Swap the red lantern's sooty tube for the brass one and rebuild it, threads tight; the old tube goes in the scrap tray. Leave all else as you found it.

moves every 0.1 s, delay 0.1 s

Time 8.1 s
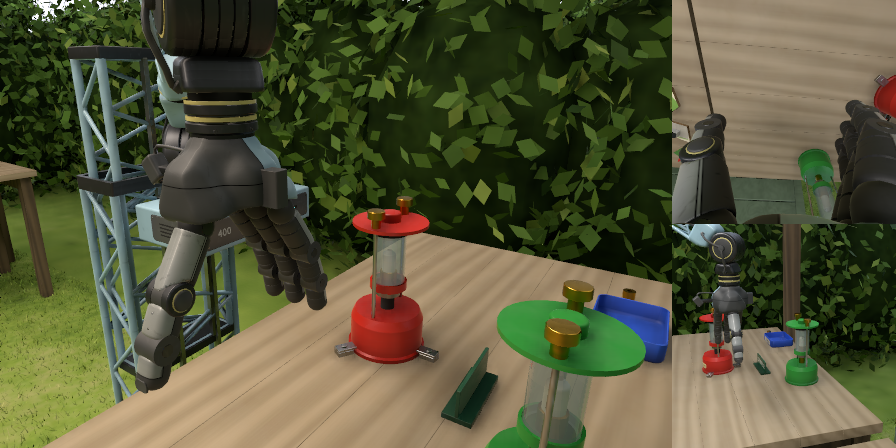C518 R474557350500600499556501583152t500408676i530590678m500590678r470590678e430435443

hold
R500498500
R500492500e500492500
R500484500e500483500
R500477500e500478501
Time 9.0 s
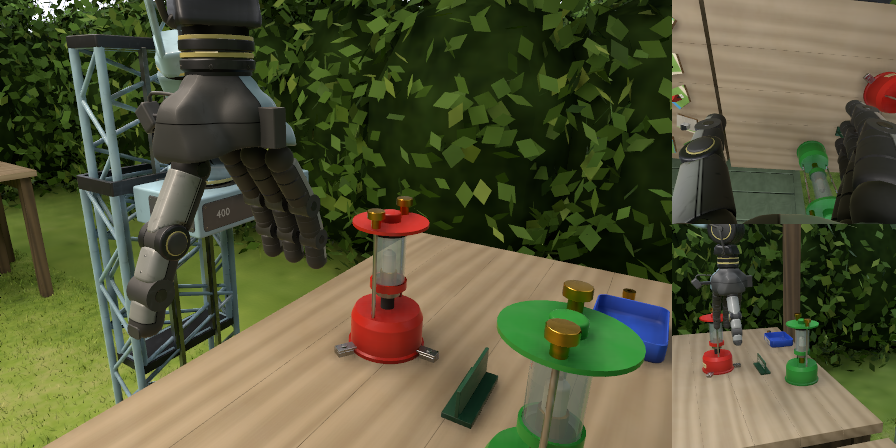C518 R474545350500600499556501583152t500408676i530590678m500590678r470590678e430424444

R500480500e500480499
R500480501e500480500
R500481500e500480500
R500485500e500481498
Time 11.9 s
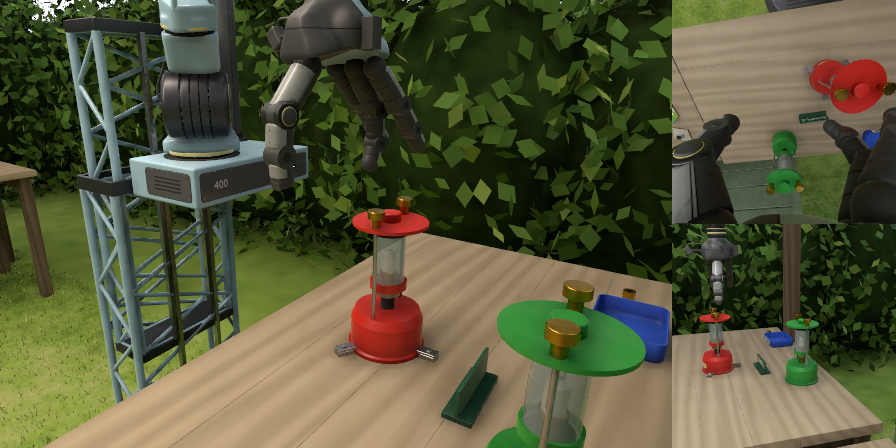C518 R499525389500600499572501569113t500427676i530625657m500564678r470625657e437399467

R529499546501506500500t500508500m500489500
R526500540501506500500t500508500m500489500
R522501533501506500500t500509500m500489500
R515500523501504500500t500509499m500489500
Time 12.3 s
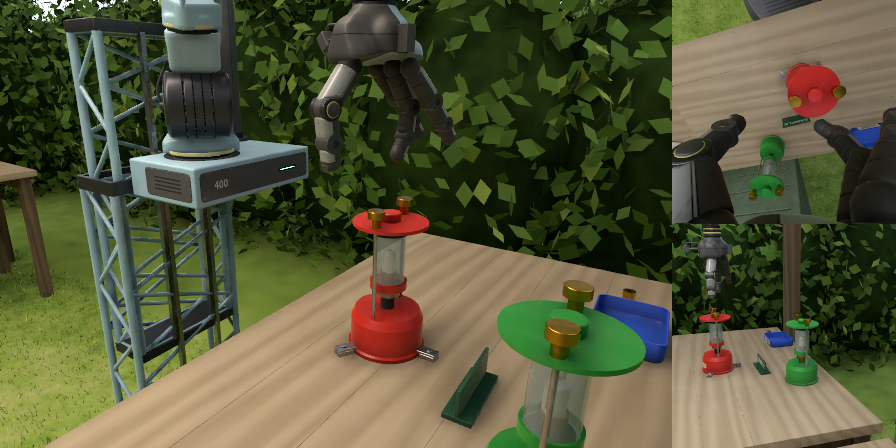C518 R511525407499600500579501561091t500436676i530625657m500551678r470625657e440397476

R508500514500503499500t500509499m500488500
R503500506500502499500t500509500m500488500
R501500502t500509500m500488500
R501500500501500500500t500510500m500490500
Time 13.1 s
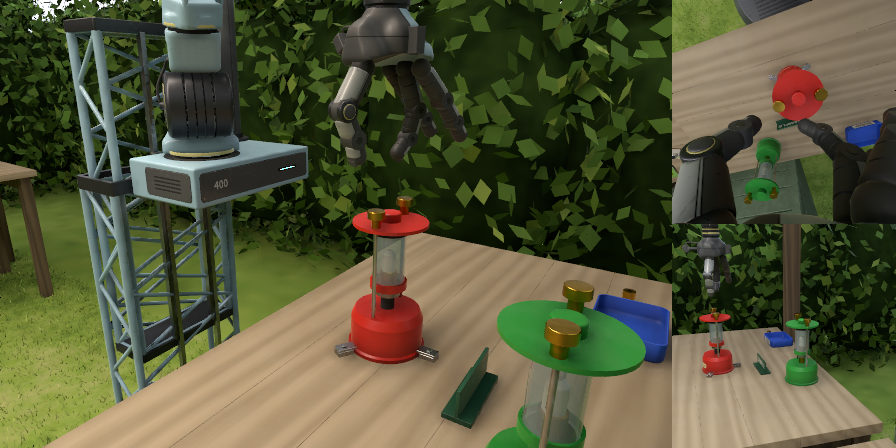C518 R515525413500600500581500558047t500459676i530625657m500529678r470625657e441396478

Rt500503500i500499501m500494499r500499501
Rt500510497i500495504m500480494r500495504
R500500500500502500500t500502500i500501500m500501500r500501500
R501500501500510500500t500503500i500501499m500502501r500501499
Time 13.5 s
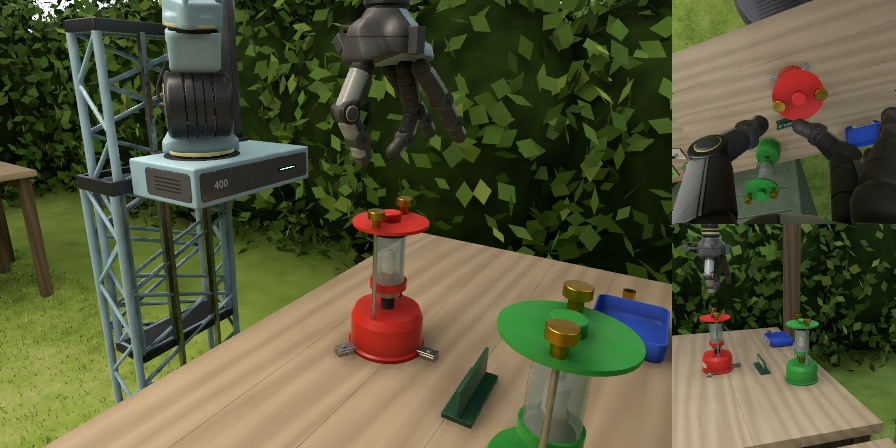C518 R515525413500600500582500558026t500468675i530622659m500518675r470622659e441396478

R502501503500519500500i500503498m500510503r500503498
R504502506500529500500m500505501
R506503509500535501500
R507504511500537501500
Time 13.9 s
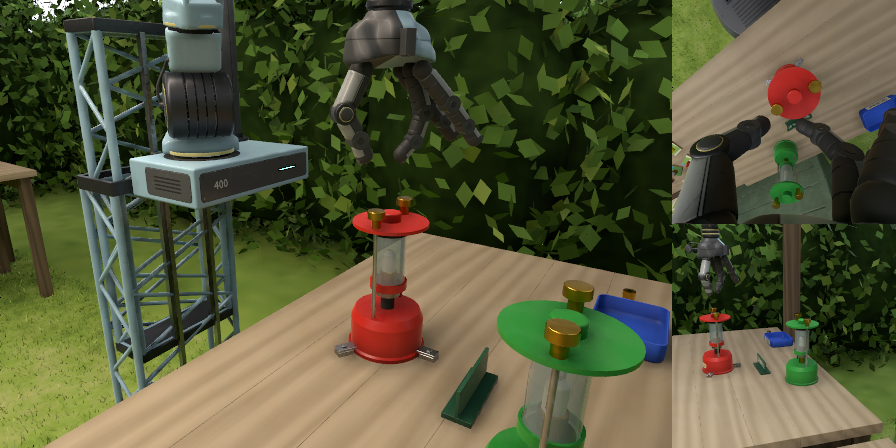C518 R516526415500600500596500527034t500469675i530625657m500527678r470625657e441396479

R508505511500538500500
R508505511499538500500
R508506512499537500500
R508507512500537500500
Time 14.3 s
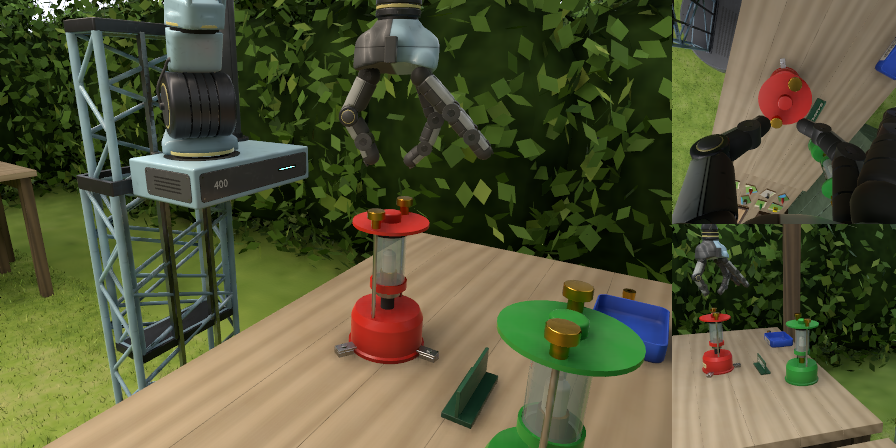C518 R520528420500600500595500470035t500469675i530625657m500528678r470625657e444396480

R508507512500537500500
R508508511500536500500
R508509511500536500500
R507511510500536500500e505502496
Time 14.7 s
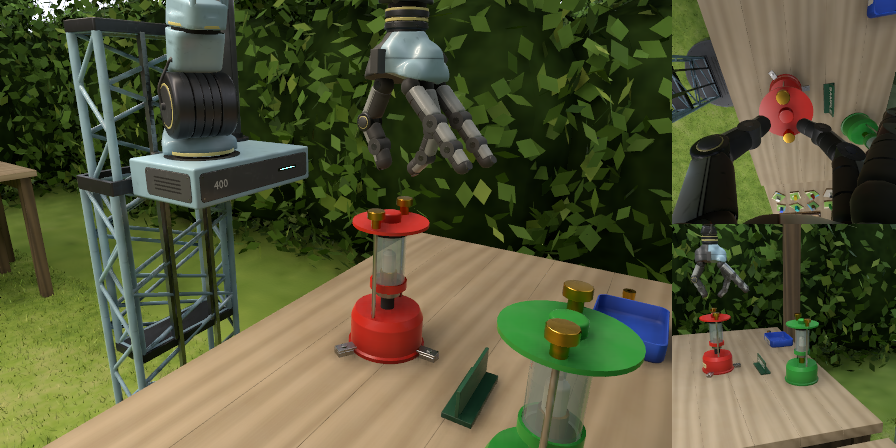C518 R523531424500600500570500428035t500469675i530625657m500528678r470625657e446397481

R506513509500537500500
R504513507500532500500
R503512505500521500500
R501510502500512500500
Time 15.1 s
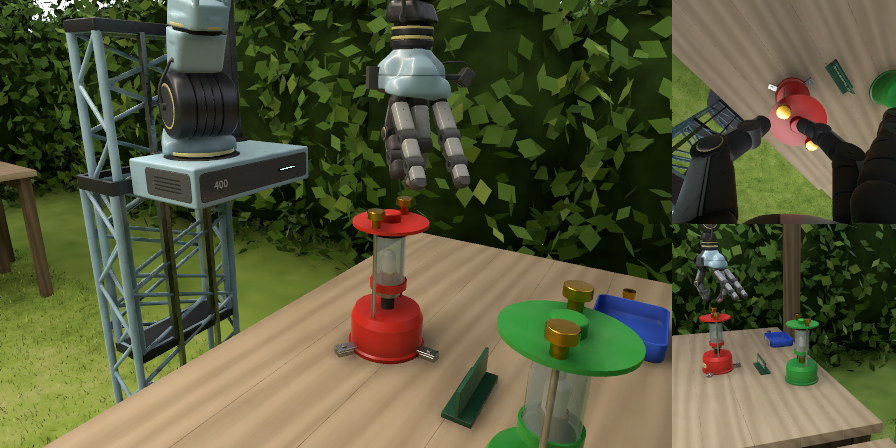C518 R525537428500600500523500403035t500469675i530625657m500528678r470625657e449398480

R500508500
R500505500
hold
hold
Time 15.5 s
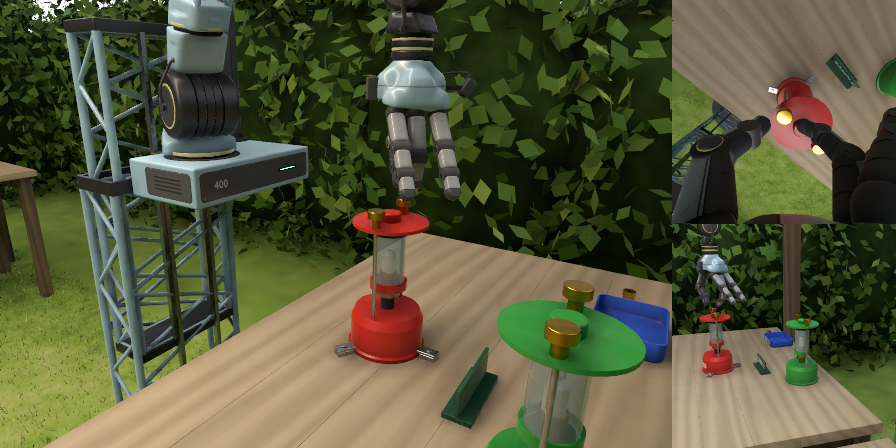C518 R526540429500600500513500401035t500469675i530625657m500528678r470625657e451398478

hold
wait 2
R501505499500499500500
R502510499500497500500
R502512499
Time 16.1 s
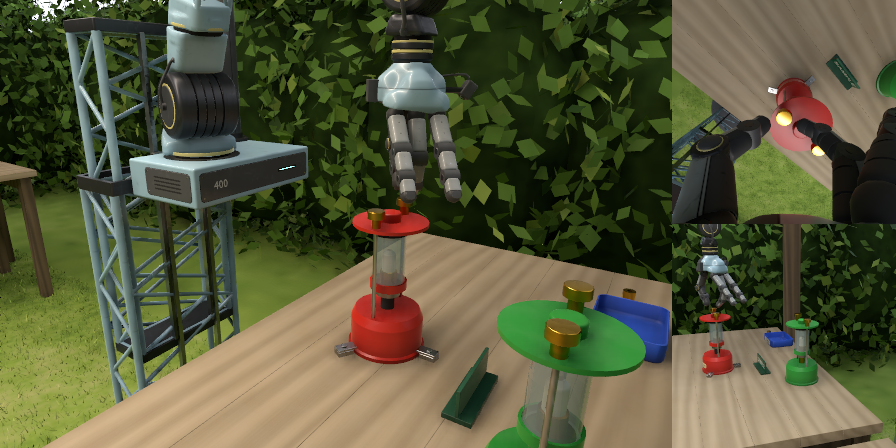C518 R526542428500600500514500401035t500469675i530625657m500528678r470625657e451399478

R500511500m500499500
R499508501t500504500m500495500
R500505500
R500503500m500495500
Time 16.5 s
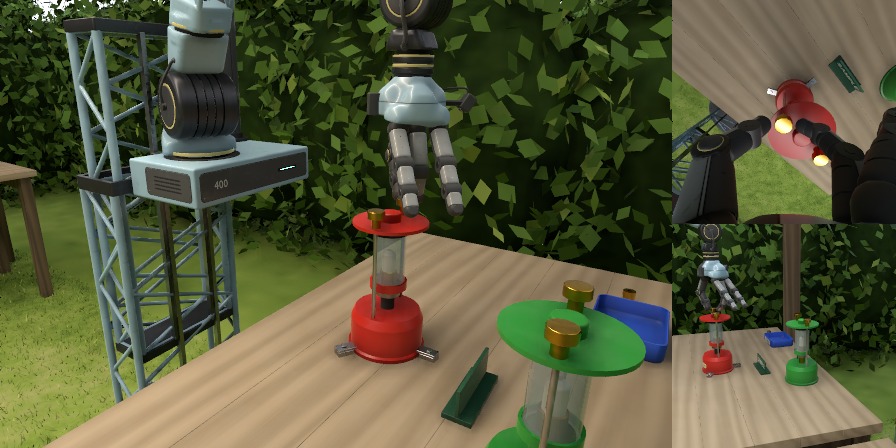C518 R526546428500600500516500401033t500470675i530625657m500526678r470625657e454400475

R500501500t500504500m500495500
Rm500495500
Rt500504501m500499500
R500500500499497500500t500499501m500499500
R500500500500483499500t500509497i500498502m500483494r500498502
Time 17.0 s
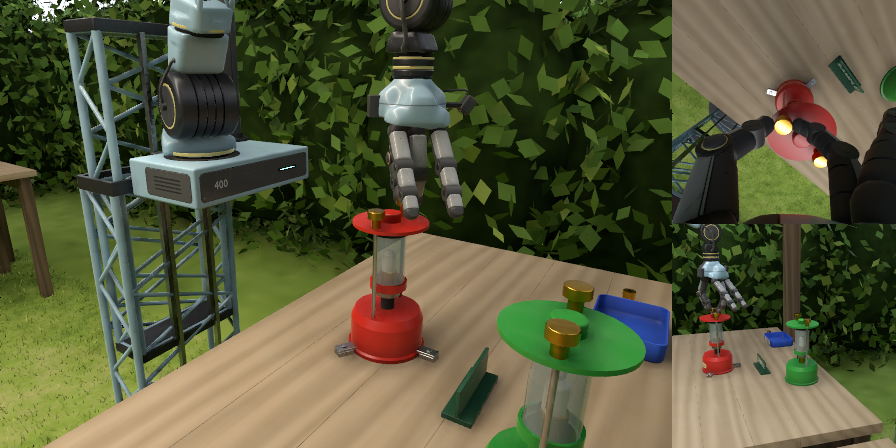C518 R526546428500600500515500401023t500475675i530625657m500521678r470625657e454400475

R500500500500470499500t500520492i500495505m500468485r500495505
R500500500500477500500t500528487i500492507m500458476r500492507
Rt500527487i500492507r500492507
Rt500528487i500492506m500458477r500492506
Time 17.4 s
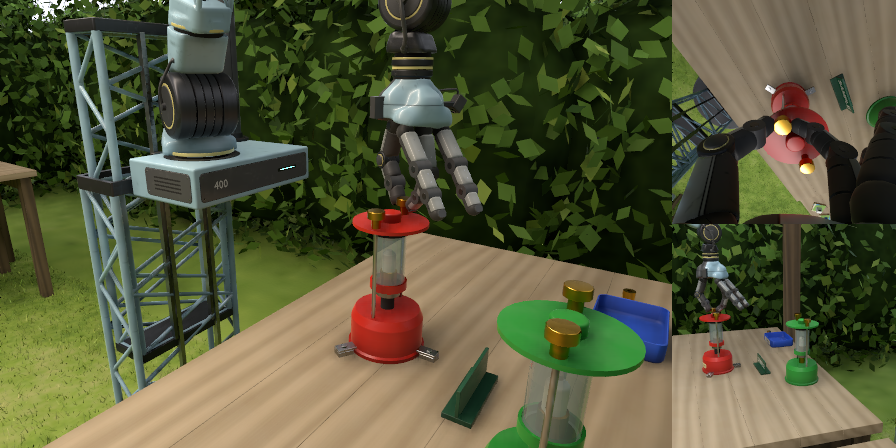C518 R526547428500600500544500410019t500477675i530620661m500519678r470620661e453400474

Ri500492506r500492506
Ri500493505r500493505
Ri500493504r500493504
Ri500497502r500497502
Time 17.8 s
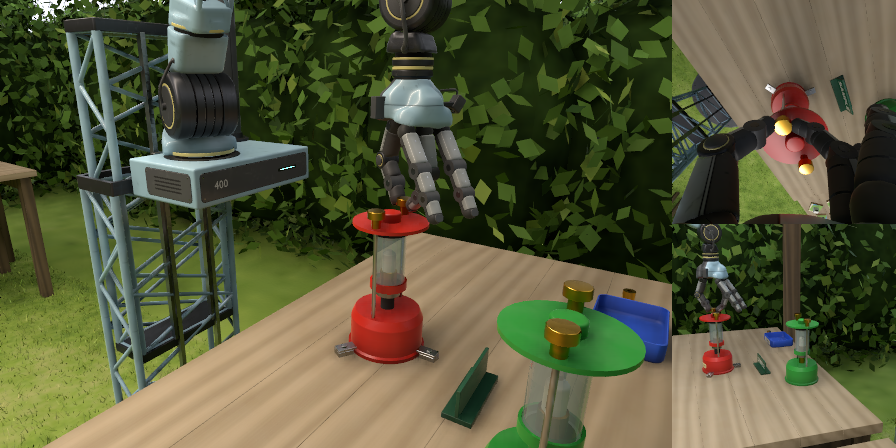C518 R526547428500600500545499411018t500477675i530612668m500519677r470612668e453400474

Ri500496502r500496502
R499499500500490500500i500495503r500495503
R499499500500473500500
R500499500501471500500
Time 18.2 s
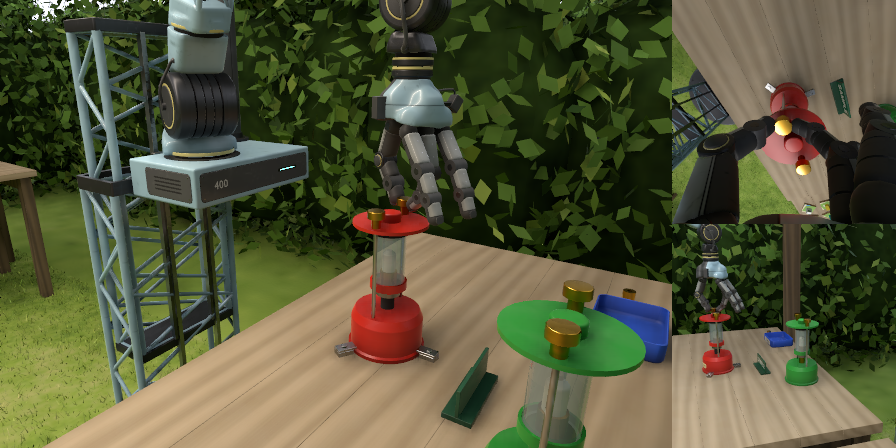C518 R526547428500600499554499416018t500477675i530604673m500519678r470604673e453400474

R500499500501485500500
R499499499500496500500
hold
hold
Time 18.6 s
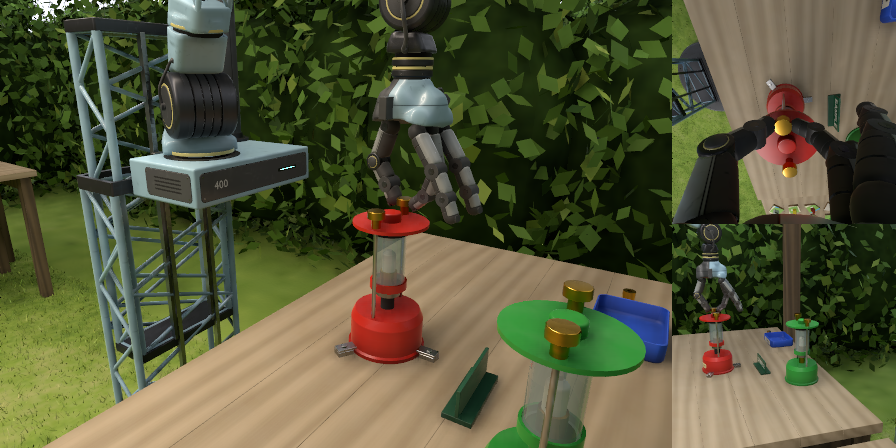C518 R526547428500600500571499429018t500477675i530602674m500519678r470602674e452400473

R499499500500482500500
R500499500500463500500
R500499499501456500500e493502489
R499499499501456500500
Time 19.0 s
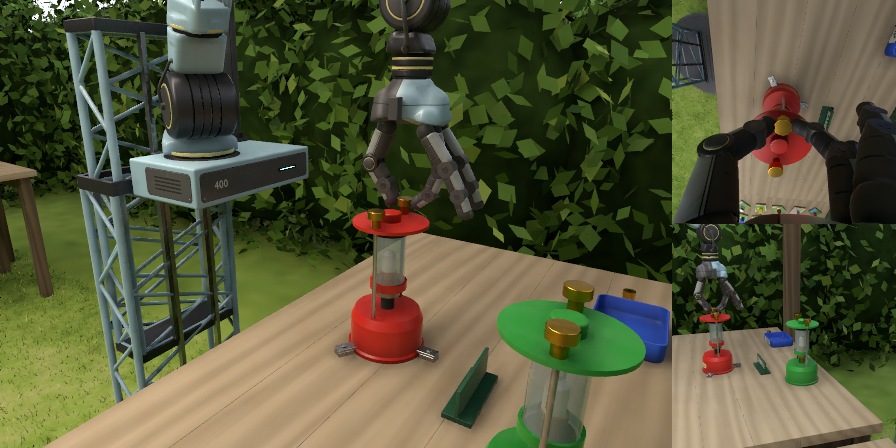C518 R526547429500600499587499451018t500477675i530602674m500519678r470602674e451400472

R499499499500456500500
R500499499500456500500
R500499499500456500500
R500499499500456500500
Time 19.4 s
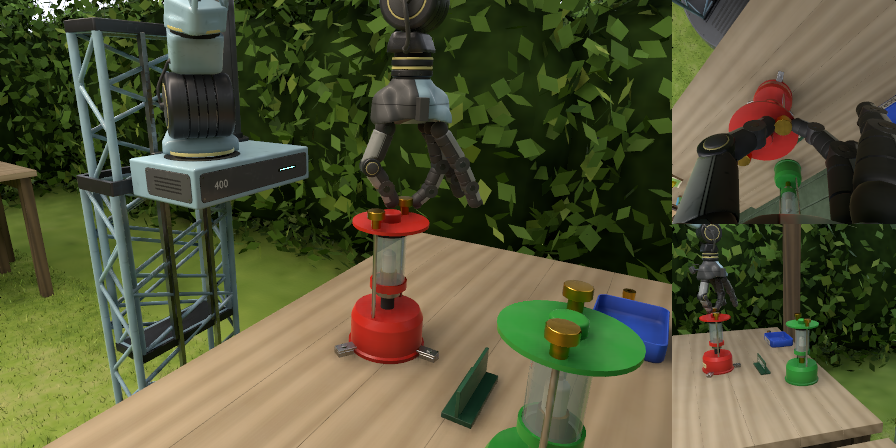C518 R526547429500600500597500524018t500477675i530602674m500519678r470602674e449401468

R500499499500456500500
R500499498501456500500e491503486
R500499498500456500500
R501499498500455500500
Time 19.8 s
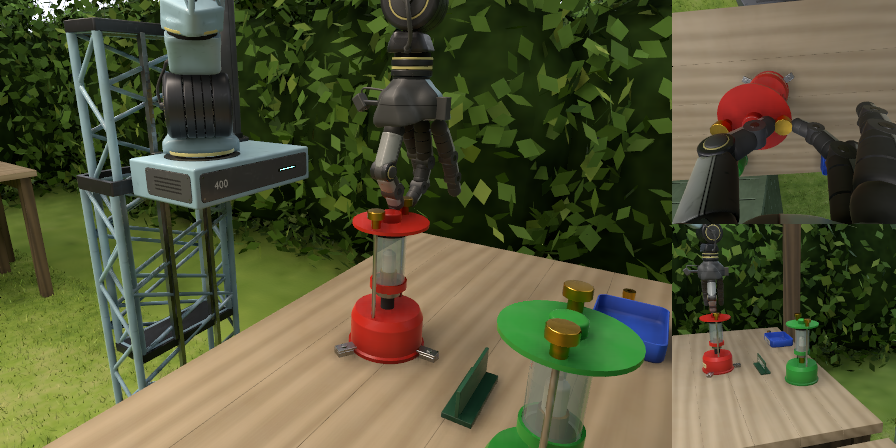C518 R526547429500600501561500579018t500477675i530602674m500519678r470602674e446402463

R501499499500454500500
R501499499500454499500
R501499499500454499500
R501499499500453500500t500526488i500499500m500460478r500499500e488507479
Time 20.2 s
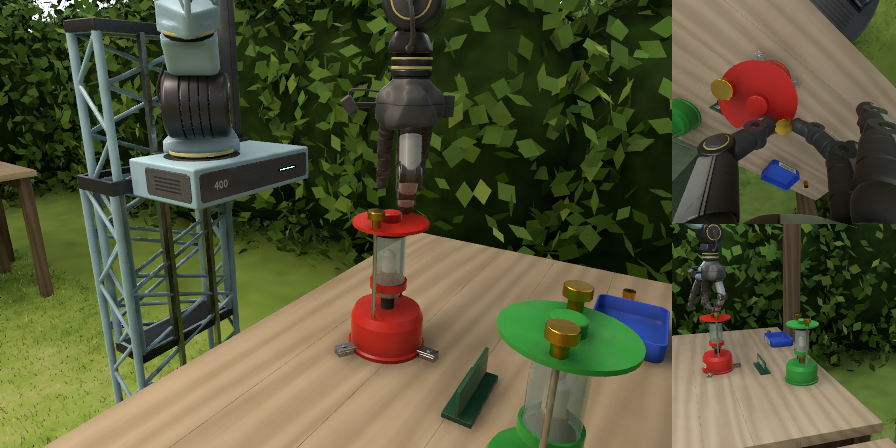C518 R526547429500600500496500600018t500477675i530602674m500519678r470602674e442403458

R501498499500452500500t500513495m500479492
R501498499500452499500t500499500i500501500m500499500r500501500
R501499500500462499500i500501500m500500499r500501500
R501499500500481500500t500499500m500500499
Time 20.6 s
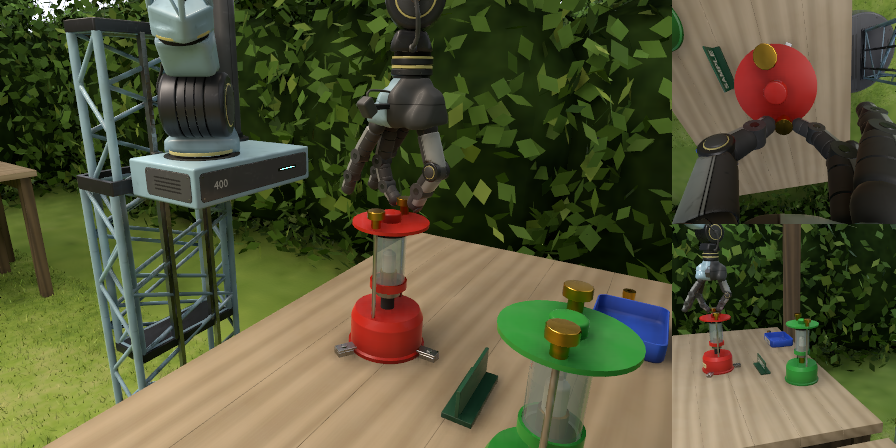C518 R526546428500600500431500573022t500476675i530602673m500521679r470603673e436407448

R501500500500495500500
Rt500499500m500500499
Rt500495500i500503498m500504500r500503498
Rt500493500i500511493m500507500r500511493
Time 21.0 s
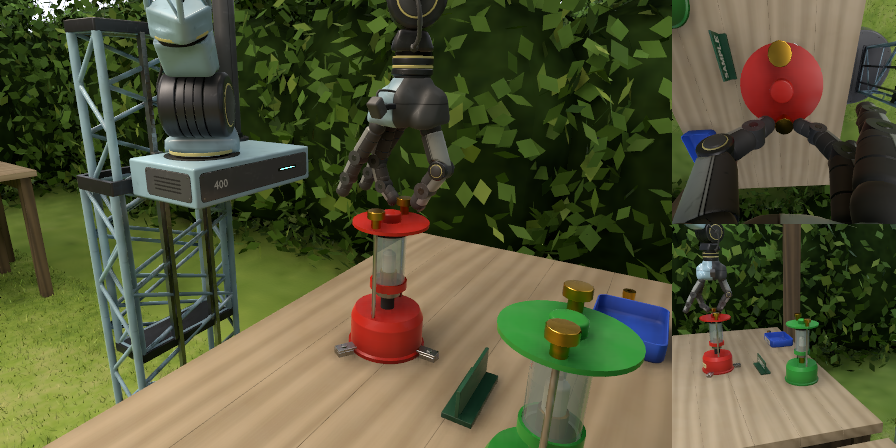C518 R526546428500600500424500566024t500475675i530602674m500522678r470602674e435408446

Ri500517489r500517489
Rt500498500i500516488m500503500r500516488
R500498500500510500500i500511491r500511491
R500495500500530500500i500505496m500499500r500505496
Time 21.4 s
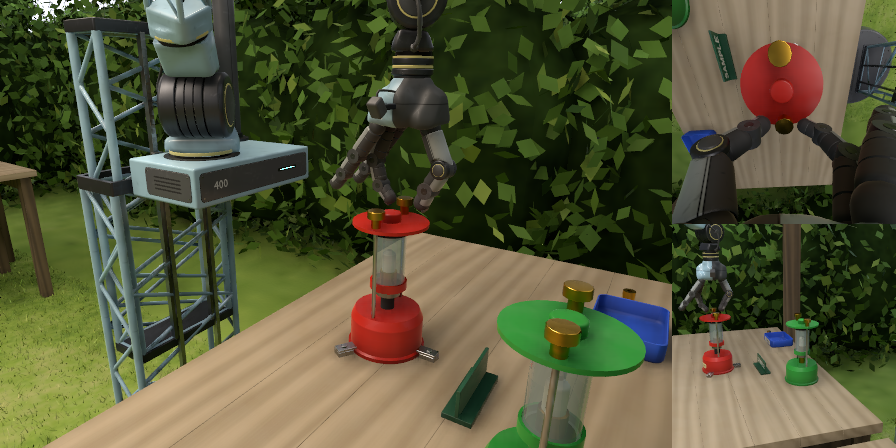C518 R526546428500600500426500567036t500469675i530617663m500529678r470617663e435408446

R500494501500544500500i500505496r500505496
R500496501500548500500i500505496r500505496
R500499500500548501500i500504496r500504496
R500500499500547501500
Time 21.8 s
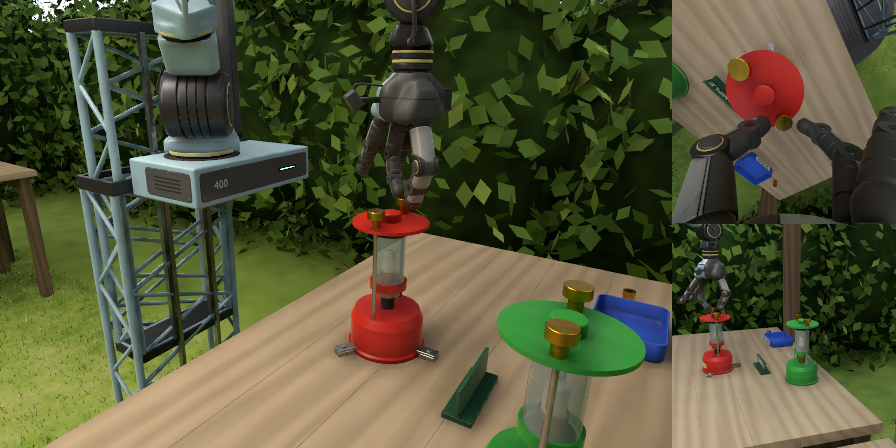C518 R526544429500600500473500596035t500470675i530622660m500528678r470622660e439404455

R500500500500545501500i500504497
R500500500500545500500
R500500500499545500500i500503497
R500500500499544501500
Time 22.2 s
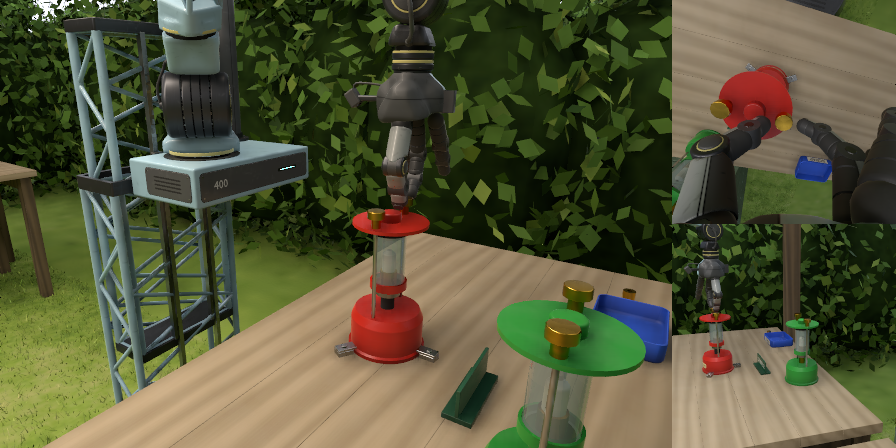C518 R526545428500600501550499587035t500470675i530624657m500528678r470624657e444402462

R500500500500544501500
R500500500500544500500e504499507
R500500500500543500500
R499500500500543500500
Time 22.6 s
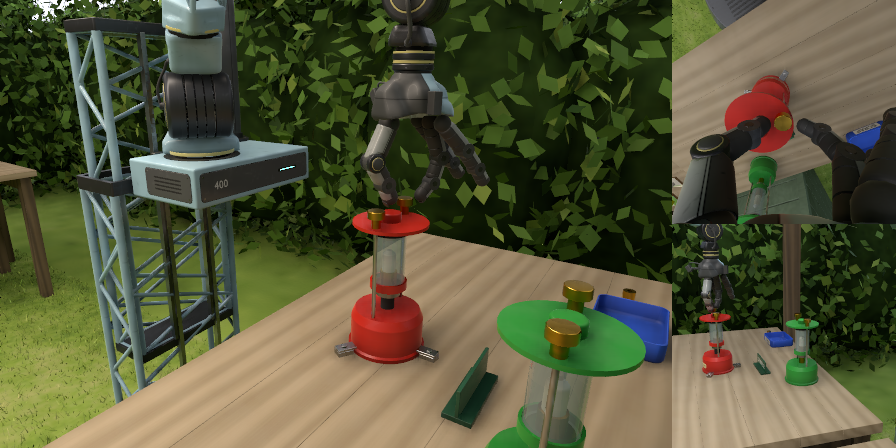C518 R526545428500600500590500544035t500470675i530625657m500528678r470624657e447401466

R500500500500543500500
R500500500500543501500
R500500500500543501500
R500500500499543500500
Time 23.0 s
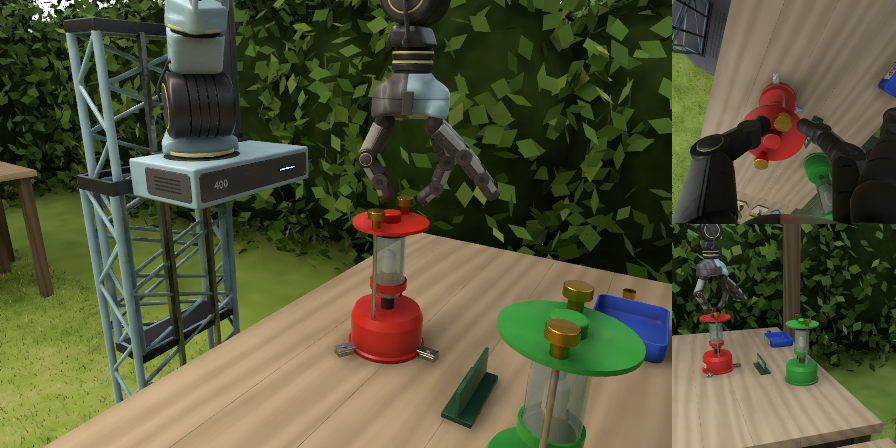C518 R526545428500600500598500479035t500470675i530625657m500528678r470624657e449400470

R500501500499543500500
R500502501500542500500
R500503500500541500500t500502501m500497500
R500503500500541500500t500504501m500495500
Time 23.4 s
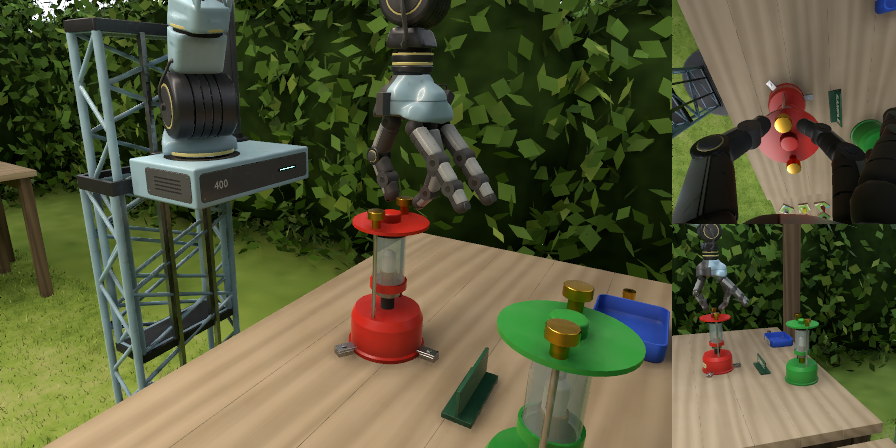C518 R526545428500600500558500419035t500470675i530625657m500528678r470624657e452400473

R500503500500540501500t500504500m500495500
R500502500500526501500t500505500m500495500
Rt500506500m500495500
Rm500495500
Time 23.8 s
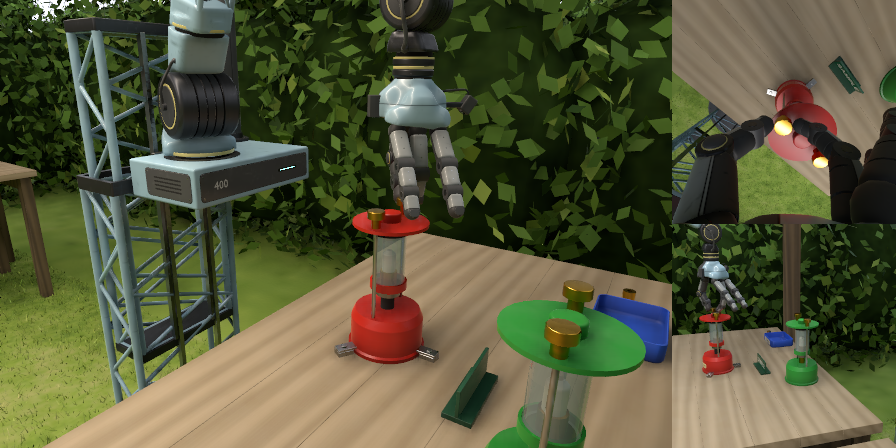C518 R526546428500600500516500401026t500474676i530625657m500522678r470624657e454400475

Rt500504499m500494498
R500500500500498500500t500514494i500495505m500477490r500495504
R500500500500483500500t500524489i500493506m500463481r500493506
R500499500500466499500t500528486i500493506m500458476r500492506e494500493
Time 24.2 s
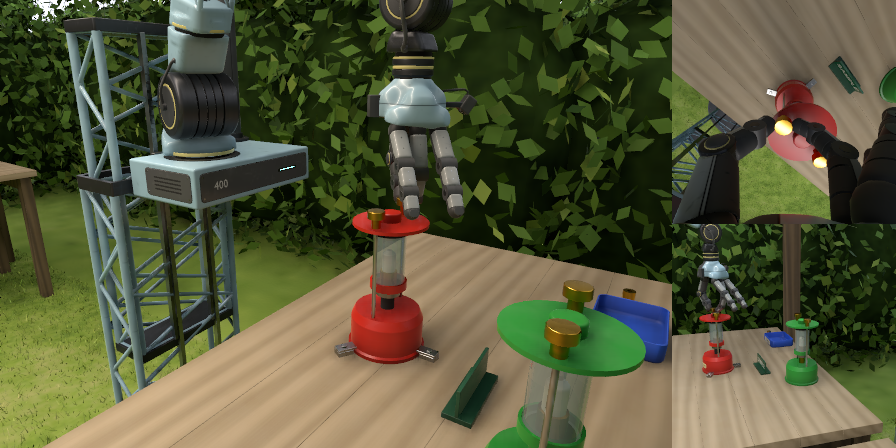C518 R526546428500600500520500402020t500477676i530622659m500520678r470622659e454400475

R500499500500458499500t500528487i500492506r500492506
R499499499500456500500i500492506m500458477r500492506
R500499499500456500500i500492506r500492505
R500499499500457500500i500492505r500492505
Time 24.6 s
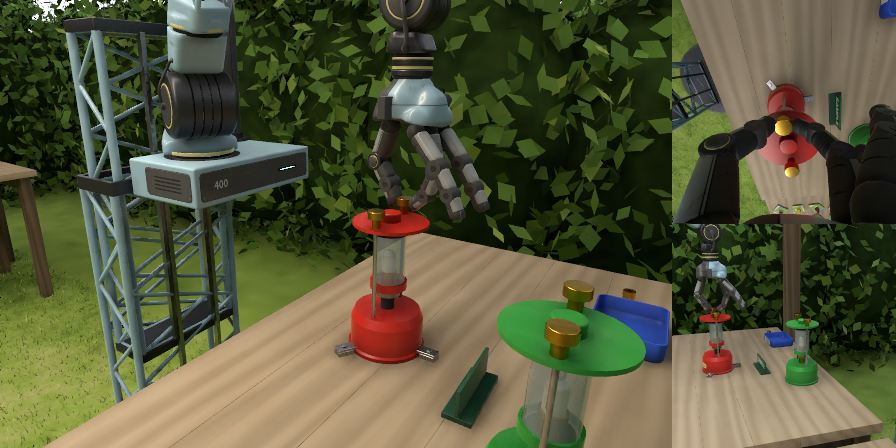C518 R526547429500600500574500433018t500477675i530613667m500519678r470612667e452400472

R500499499500457500500i500492505r500492505
R500499499501456500500i500494504r500492505
R500498499501456499500i500494504r500492504
R500498499500457499500i500496502r500491504e491502490
